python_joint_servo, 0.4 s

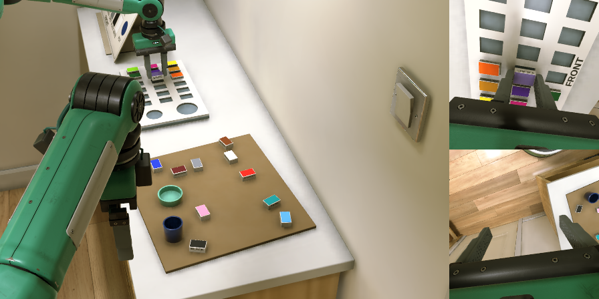R joints 116 56 -86 121 -64 104 -112, 438 -244 328, 0 0 -100, 0 100 0, 110. L joints 102 83 -115 88 92 -76 104, 499 638 45, 0 -1 -100, -98 -18 0, 33. Torso joints 535. Camera 505 -909 974, 9 78 -62, 99 -13 -1
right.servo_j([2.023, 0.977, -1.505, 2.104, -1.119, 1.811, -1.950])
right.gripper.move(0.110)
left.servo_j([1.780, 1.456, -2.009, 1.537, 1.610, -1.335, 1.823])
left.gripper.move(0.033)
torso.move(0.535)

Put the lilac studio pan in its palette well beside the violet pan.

left.servo_j([1.762, 1.453, -2.015, 1.535, 1.610, -1.311, 1.823])
left.gripper.move(0.025)
